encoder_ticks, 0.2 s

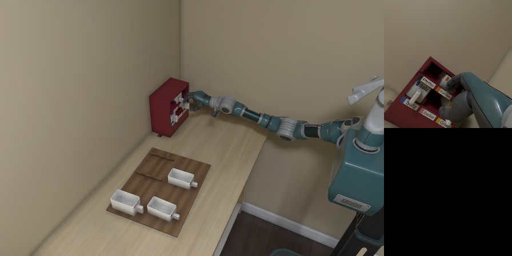R joints 50 25 -26 63 16 -24 20, 838 -247 174, 71 1 -70, 70 1 71, 40, tips 15 19 124, 24 74 125, 6 74 125, -10 40 66, -21 39 60. Torso joints 707. Base. Camera 256 883 1050, 34 -70 -63, -89 -46 2
2622,2335,1757,2769,2226,1774,2281,40,15,19,124,24,74,125,6,74,125,-10,40,66,-21,39,60,707,0,0,2048

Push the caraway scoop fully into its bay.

2626,2331,1756,2761,2225,1778,2280,40,15,19,124,24,74,125,6,74,125,-10,40,65,-21,39,60,707,0,0,2048
